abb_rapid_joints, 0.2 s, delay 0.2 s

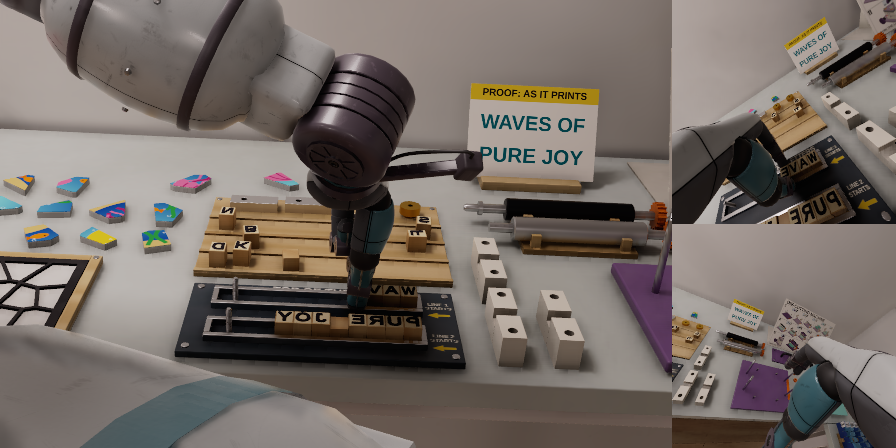R joints 128 63 -62 101 -105 89 -146, 774 -385 313, 0 0 -100, 100 0 0, 119, tips 21 -14 152, 30 130 154, 6 130 155. L joints 145 20 -117 104 66 -79 113, 783 -13 35, 0 0 -100, -91 -42 0, 7, tips 22 -40 153, 24 -78 155, 9 -56 78. Torso joints 282. Camera 26 -273 502, 84 32 -45, 37 -93 5
T_ROB_R: MoveAbsJ [128.2,63.3,-62.0,101.0,-105.3,89.2,-146.0], vmax, fine, tool0;
T_ROB_R: g_MoveTo 119.0;
T_ROB_R: Set_thumb [21.3,-13.6,151.9];
T_ROB_R: Set_index [30.0,129.6,153.6];
T_ROB_R: Set_middle [5.7,130.3,154.5];
T_ROB_L: MoveAbsJ [144.5,20.5,-116.5,103.8,66.0,-78.5,112.9], vmax, fine, tool0;
T_ROB_L: g_MoveTo 6.7;
T_ROB_L: Set_thumb [22.1,-39.5,153.2];
T_ROB_L: Set_index [23.6,-77.7,154.8];
T_ROB_L: Set_middle [8.7,-55.5,78.3];
Set_torso [282.4];

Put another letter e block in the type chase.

T_ROB_L: MoveAbsJ [144.5,20.4,-116.6,103.7,66.0,-78.5,112.9], vmax, fine, tool0;
T_ROB_L: g_MoveTo 9.6;
T_ROB_L: Set_thumb [21.8,-38.2,153.3];
T_ROB_L: Set_index [23.7,-79.4,155.0];
T_ROB_L: Set_middle [8.7,-55.5,78.2];
